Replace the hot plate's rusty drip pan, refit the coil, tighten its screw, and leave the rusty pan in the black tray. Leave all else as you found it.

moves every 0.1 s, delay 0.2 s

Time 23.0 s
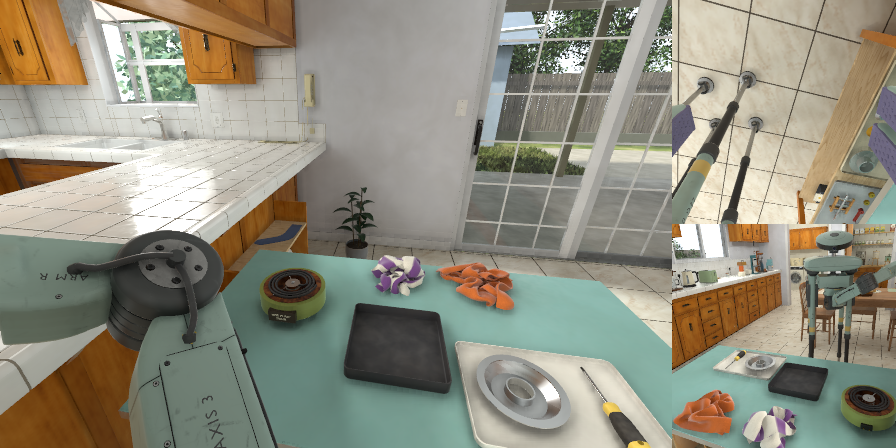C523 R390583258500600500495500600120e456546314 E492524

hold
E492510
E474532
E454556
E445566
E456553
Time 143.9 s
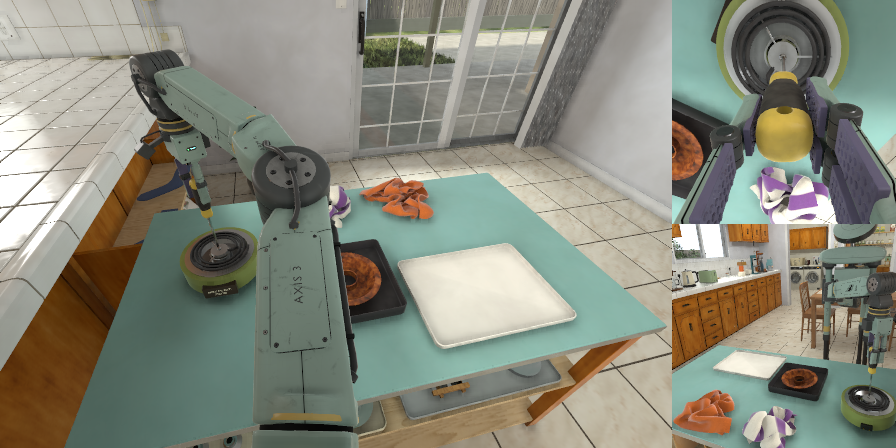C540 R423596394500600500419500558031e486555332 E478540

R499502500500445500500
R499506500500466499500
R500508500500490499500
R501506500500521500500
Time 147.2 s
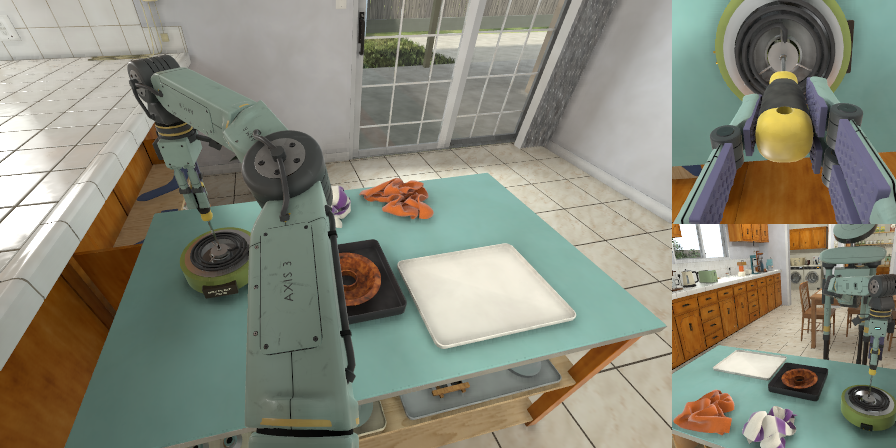C540 R423597393500600500512500401031e486550330 E478540

R501496499501455500500
R501499499500443500500
R501500500500443500500
R501500500500443500500
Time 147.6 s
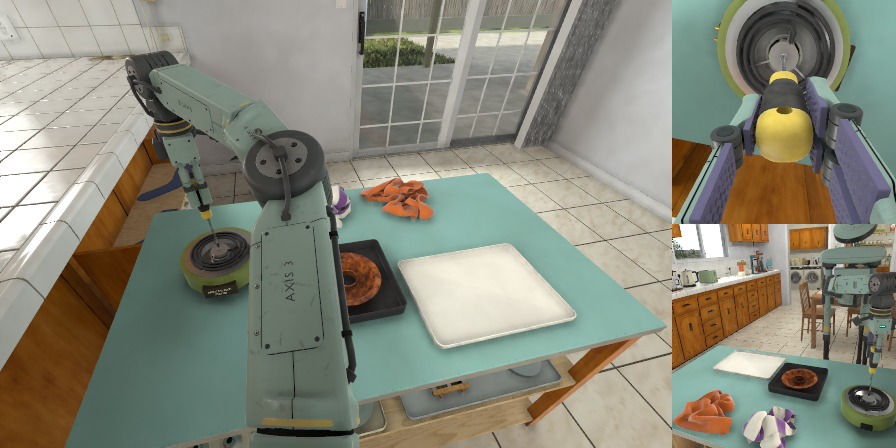C540 R423596393500600500562500422031e486550330 E478540

R502500499500442500500
R502500499500441500500
R501500500499441500500
R501500501499441500500
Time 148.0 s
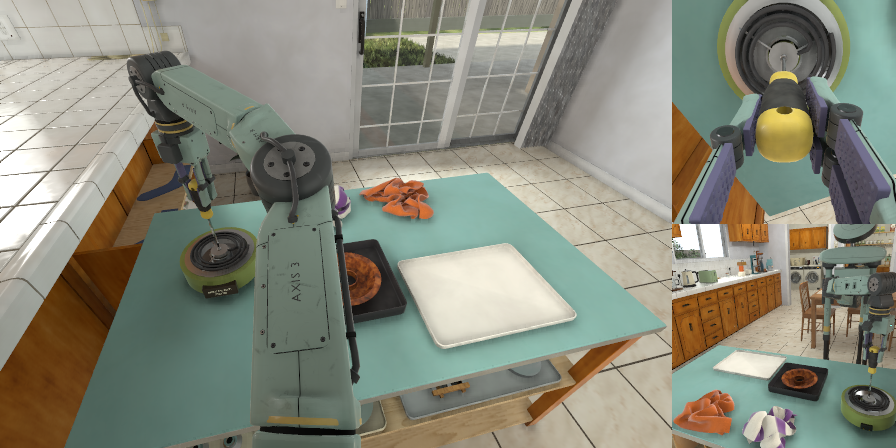C540 R424596392500600501600500494031e488551331 E478540

R501500501500441500500
R501500501501441500500
R501500501500441500500
R500500502500442500500
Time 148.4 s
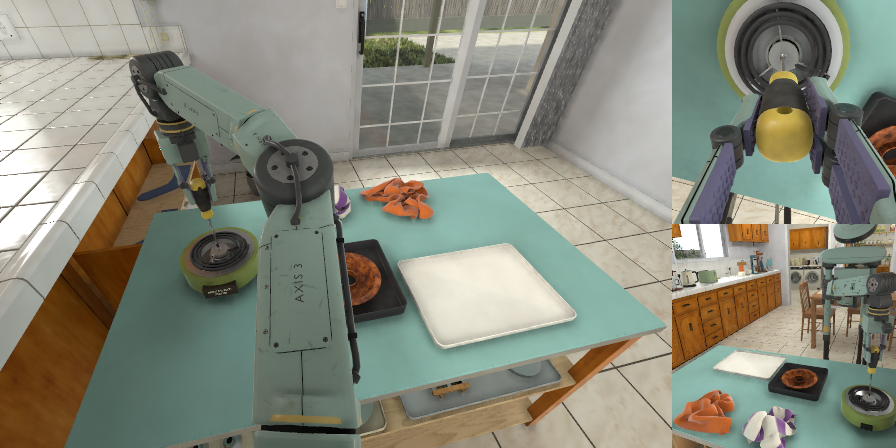C540 R424596393500600500569500572031e488553331 E478540

R499500502500442500500
R499500501500441499500
R500499501500441499500
R499499501500441500500
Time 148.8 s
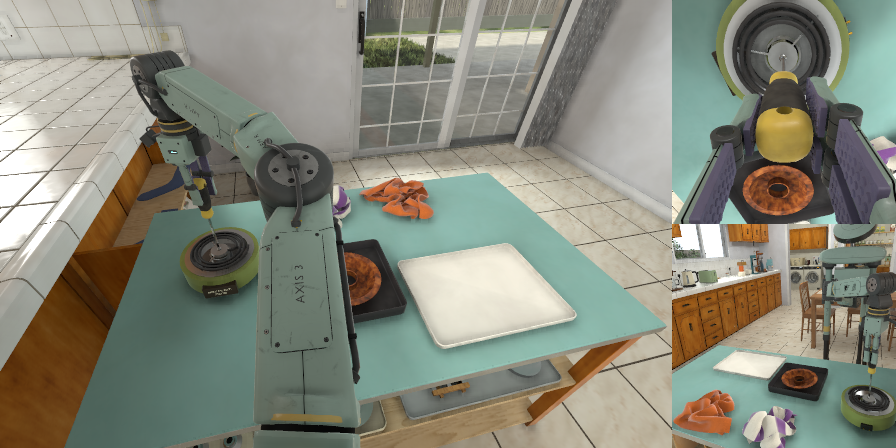C540 R424596394501600500481500598031e487555331 E478540

R499500501500441500500
R499500501500441500500
R499500500500441500500
R499501500500441500500
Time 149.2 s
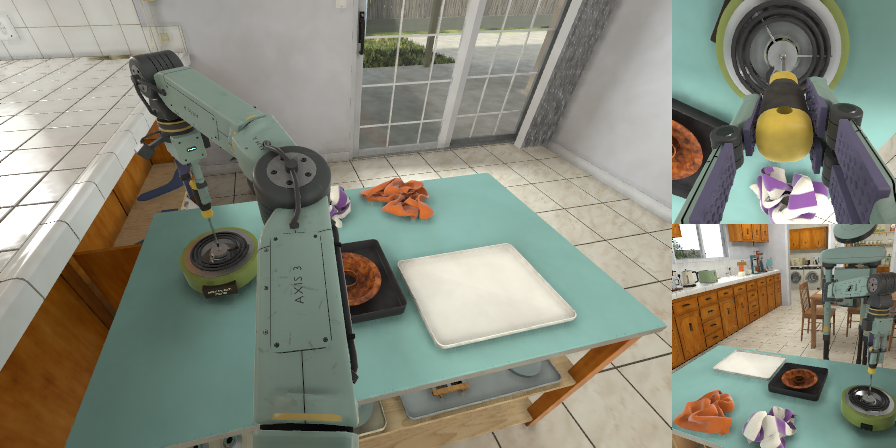C540 R424596394500600500419500559031e486556332 E478540

R499502500500445500500
R499505500500466499500
R500508500500491499500
R501506500500521500500
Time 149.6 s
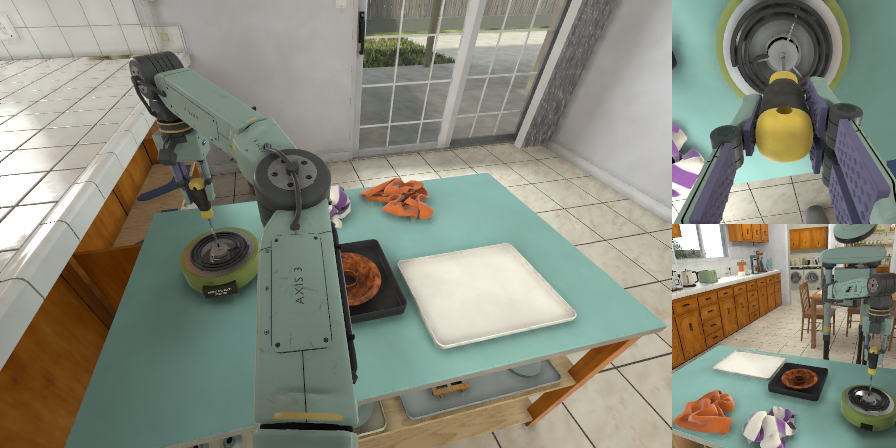C540 R423597394500600500400500491031e486557332 E478540

R501505501500545500500
R501505501500557500500
R501505500500560500500
R501505500500559500500
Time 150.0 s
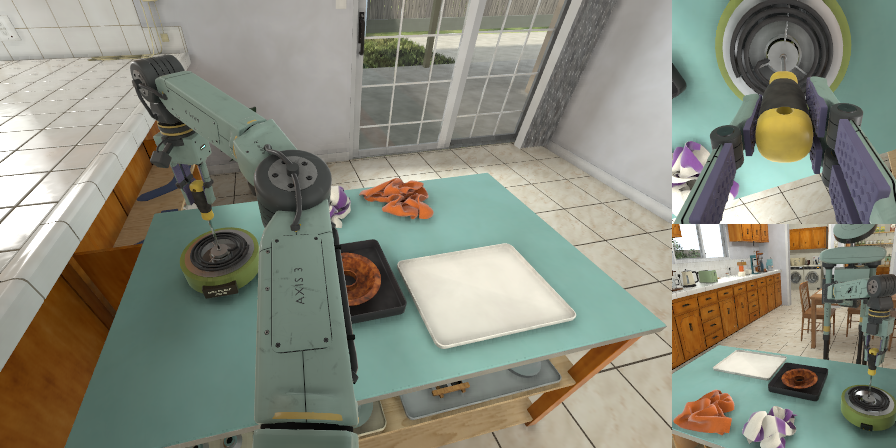C540 R423597394500600500414500551031e486557332 E478540

R501505500500559500500
R501505500500559500500
R501505499500560500500
R500505499500560500500
